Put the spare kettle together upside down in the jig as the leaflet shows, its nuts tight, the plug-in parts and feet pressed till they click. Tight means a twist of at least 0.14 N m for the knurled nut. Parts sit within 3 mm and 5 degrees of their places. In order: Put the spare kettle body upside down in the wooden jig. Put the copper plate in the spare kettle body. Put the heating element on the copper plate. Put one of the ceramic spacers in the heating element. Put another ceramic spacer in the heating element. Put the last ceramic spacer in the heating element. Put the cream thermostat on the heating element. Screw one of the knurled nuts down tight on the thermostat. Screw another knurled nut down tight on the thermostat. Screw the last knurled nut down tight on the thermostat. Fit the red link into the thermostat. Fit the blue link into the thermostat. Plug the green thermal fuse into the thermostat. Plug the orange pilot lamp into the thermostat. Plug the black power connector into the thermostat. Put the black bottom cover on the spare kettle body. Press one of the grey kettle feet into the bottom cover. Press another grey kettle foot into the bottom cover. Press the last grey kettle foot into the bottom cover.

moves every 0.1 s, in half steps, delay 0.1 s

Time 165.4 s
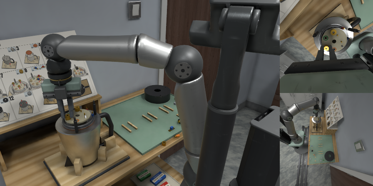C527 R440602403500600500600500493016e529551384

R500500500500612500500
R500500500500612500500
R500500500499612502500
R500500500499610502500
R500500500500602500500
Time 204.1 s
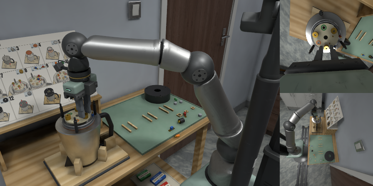C527 R454602405500600500521500598023e543560404

R500500500500392500500
R500500500500392500500
R500500500500392500500
R500500500500392500500e502498504
R500500500502392501500
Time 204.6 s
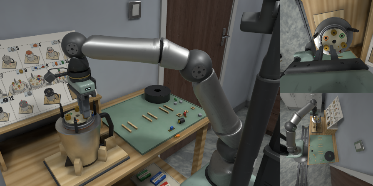C527 R454602405500600500420500559023e543560407

R501500498502392501500
R500500500500392500500
R500500500500392500500
R500500500500392500500
R500500500500390500500
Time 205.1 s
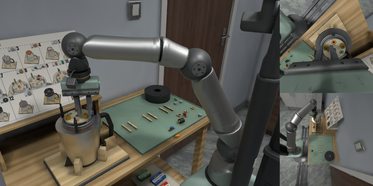C527 R454602404500600500408500460023e543559411

R500500500500390500500
R500500500500392500500
R500500500500400500500
R499502502500438500500
hold
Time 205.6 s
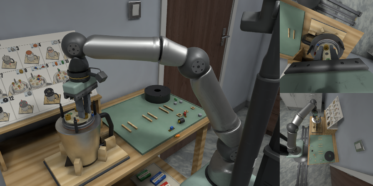C527 R454602404500600500472500404023e543560414

R500500500
hold
R500500500500508500477
R500500500500546500500e502500489
R500500500500588500500
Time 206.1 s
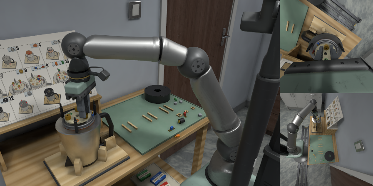C527 R454602405500600500468500405017e543560413

R500500500500606500500
R500500500500608500500
R500500500500608500500
R500500500500608500500
R498500499500608500500
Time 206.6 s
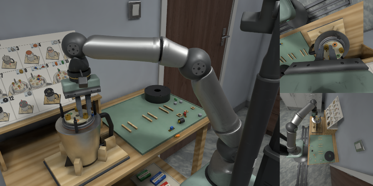C527 R454602405500600500403500477017e543560410

R498500499500608500500
R498500499500608500500
R500500500500608500500e501502480
R500500500500608500500
R498500499500608500500
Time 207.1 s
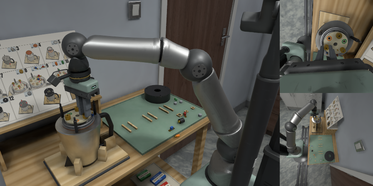C527 R454602405500600500439500579017e543560406

R498500499500608500500
R500502500500608500500
R500502500500610500500
R498500499500610500500
R500500500500608500500
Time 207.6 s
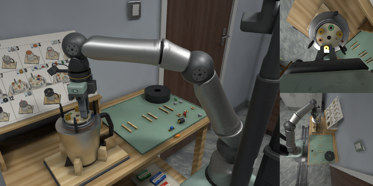C527 R454602404500600500539500592017e543560403

R500500500500608500500
R500500500500608500500
R500500500500608500500e499502480
R500500500500608500500
R500500500500610500500
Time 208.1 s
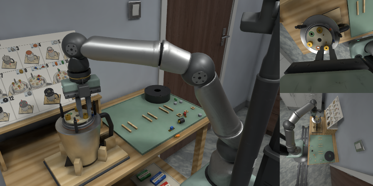C527 R454602404500600500597500523017e543561399

R500500500500608500500
R500500500500608500500
R500500500500608500500
R500500500500608500500
R500500500501608498500
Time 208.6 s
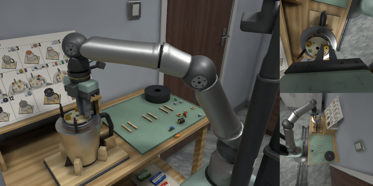C527 R454602404500600500569500427017e543561395

R500500500501600498500e494508479
R500500500500562500500
R500500500500522500500
hold
hold
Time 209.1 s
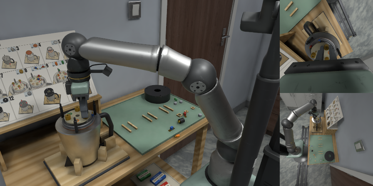C527 R454602405500600500516500401017e542562393

R500500500500452500510
R500500500500406500506
R500498500500392500500
R500498500500392500500
R500498500500392500500
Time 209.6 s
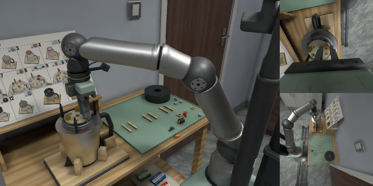C527 R454602404500600500574500433023e542561396

R500500500500392500500
R500500500500392500500
R502500501500392500500e502498510
R500500500498392499500
R500500500498392499500
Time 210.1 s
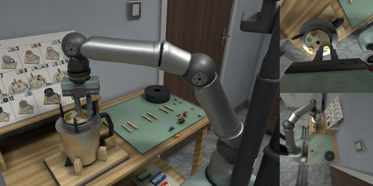C527 R454602405500600500595500530023e543561400

R499500502500392500500
R500500500500392500500
R500502500500392500500
R500500500500390500500
R501498498500390500500
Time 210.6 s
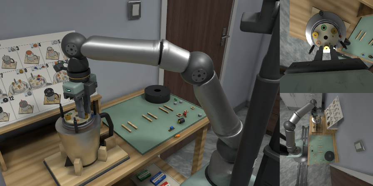C527 R454602405500600500522500598023e543560404

R500500500500392500500e500498506
R502500501500394500500
R500500500500392500500
R500500500500390500500
R500500500500392500500
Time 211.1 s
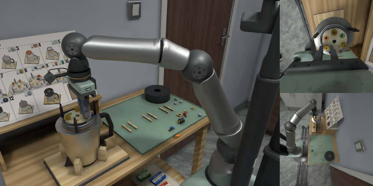C527 R454602405500600500419500559023e543560407

R500500500500392500500
R500500500500392500500
R500500500500392500500
R500500500500392500500
R500500500500392500500
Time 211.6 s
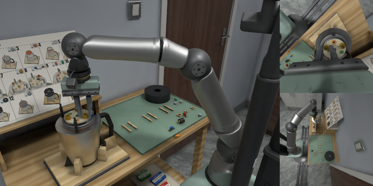C527 R454602404500600500408500460023e543560411

R500500500500392500500e500500506
R500502500499392502500
R500502500499398502500
R499500502500438500500
R498500499500480500500
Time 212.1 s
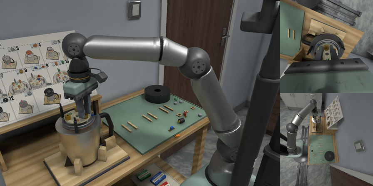C527 R454602405500600500471500404023e543560413

hold
R501498498500500500500
R500500500
R500500500500508500477
R500500500500548500500
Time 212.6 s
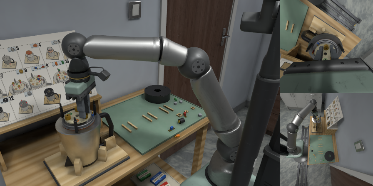C527 R454602405500600500473500404021e543560413

R500500500500590500500
R500500500500608500500
R500500500500610500500
R500500500500610500500
R500500500500610500500
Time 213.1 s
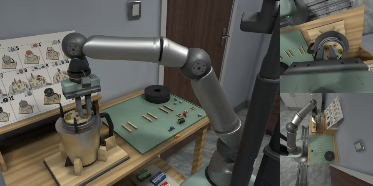C527 R454602405500600500405500469016e543560411

R500500500500610500500e500500482
R500500500500610500500
R500500500500610500500
R500500500500610500500
R500500500500610500500
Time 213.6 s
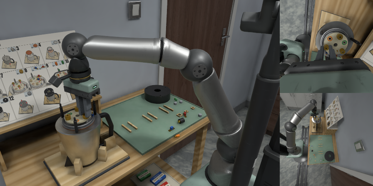C527 R454602405500600500434500575016e543560407

R500500500500612500500
R498500499500612500500
R498500499500610500500
R500500500500610500500
R500500500500610500500e500502482
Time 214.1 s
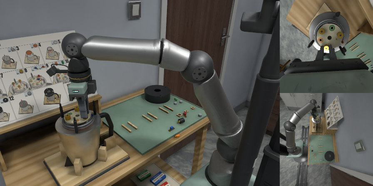C527 R454602405500600500524500597016e543560404

R500500500500610500500
R500500500500610500500
R500500500500610500500
R500500500500612500500
R500500500500612500500
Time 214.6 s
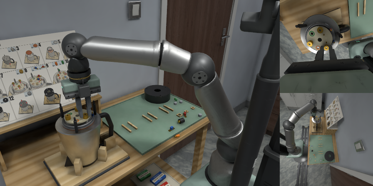C527 R454602404500600500597500526017e543560400

R500500500500612500500
R500500500500612500500e497506479
R500500500500610500500
R500500500500612500500
R502500501500606500500
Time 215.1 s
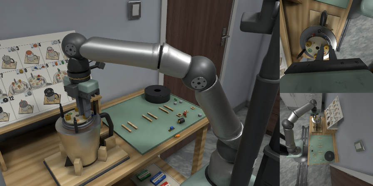C527 R454602405500600500569500428017e542562395

R500500500500564500500
R500500500500522500500
hold
hold
R500500500500498500510
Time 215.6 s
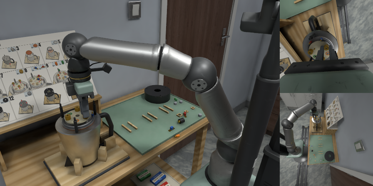C527 R454602405500600500546500411016e542562394

R500500500500498500507
hold
hold
R500500500500492500500
R500500500500456500500
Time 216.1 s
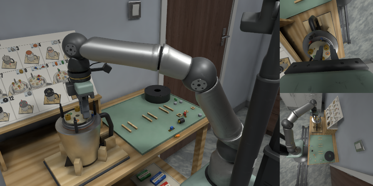C527 R454602404500600500548500413023e542562394

R500498500500416500500
R500500500500398500500
R500502500500402500500
R500500500500440500500
hold
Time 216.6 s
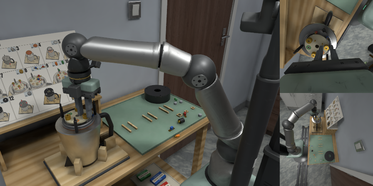C527 R454602405500600500596500471023e543561398

R500500500500498500500
hold
R500500500500500500477
hold
hold
hold
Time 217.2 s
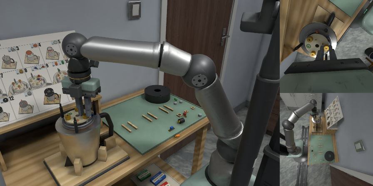C527 R454602405500600500596500473016e543561398

R500500500500508500500
R500500500500546500500
R500500500500580500500
R500500500500560500500e497504485
hold
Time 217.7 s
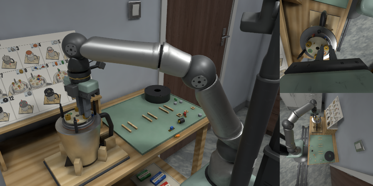C527 R454602405500600500577500436017e543561396

R500500500500504500500
hold
R500500500500508500500
R500500500500544500500
R498500499500576500500
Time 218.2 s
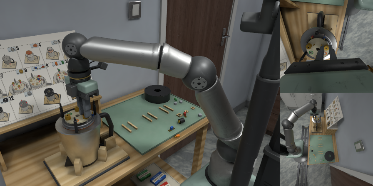C527 R454602405500600500567500426017e543562395

R498500499500556500500
R500500500500520500500
hold
hold
R500500500500500500510
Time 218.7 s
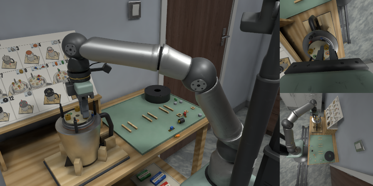C527 R454602404500600500546500411017e542562394

R500500500500500500507
hold
hold
R500492500
R502478501
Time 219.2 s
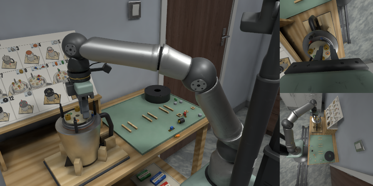C527 R454601404500600500546500411023e542562394

R503460515500496500500
R506444542500488500500
R511450576501480498500
R515476605501470498500
R516496622498466499500
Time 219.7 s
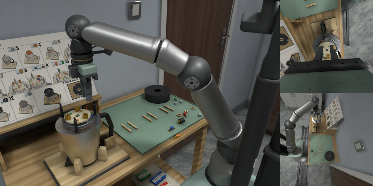C527 R456590420500600500559500419023e540562402

R518500626500466500500
R519500625500464500500
R520502626500464500500
R526506626500464500500
R536510621500464500500
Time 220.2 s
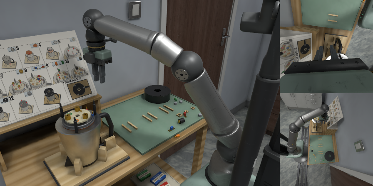C527 R462591455500600499583500444023e538563417

R549516614502464501500
R564526603502466501500
R581534586500468500500e545476510
R593542570501470498500
R602546551503472500500
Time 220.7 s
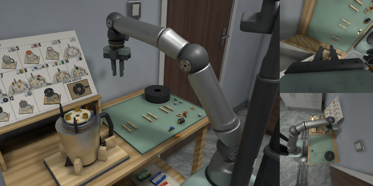C527 R482599482500600499596500473023e548558423

R607550535502476501500
R611554519500482500500
R614556509501484498500
R614556503501484498500
R612556502501486498500
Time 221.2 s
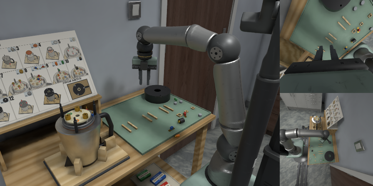C527 R513615487499600500600501492023e573550420

R612556502498486499500
R614556503498486499500
R614556503501486498500
R612556502501484498500
R604560502500486500500
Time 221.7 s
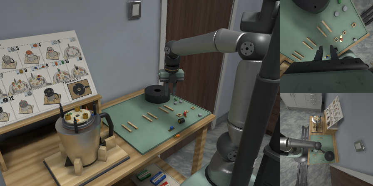C527 R547633488500600500600500508023e595548416

R588564502500490500500
R562558501498492499500
R528546501
R507528501
R501510498501500498500
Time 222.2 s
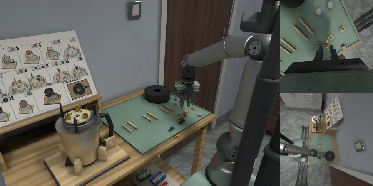C527 R558645488500600499599500513023e597548416

R500502500
hold
hold
R500508500500500500497
R499520502
